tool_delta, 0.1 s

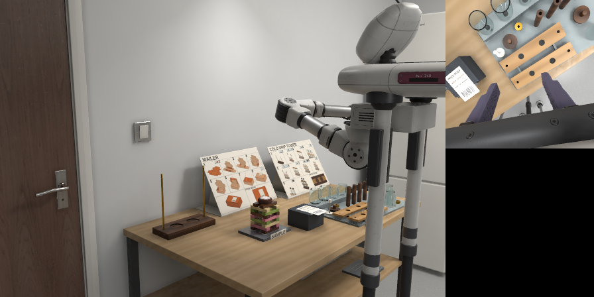R 592 368 1794, -8 98 20, 93 1 36, 68. Base. Camera 1419, 0 17 99, 100 1 0

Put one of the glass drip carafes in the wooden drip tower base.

R521552512498503506500 B500500500
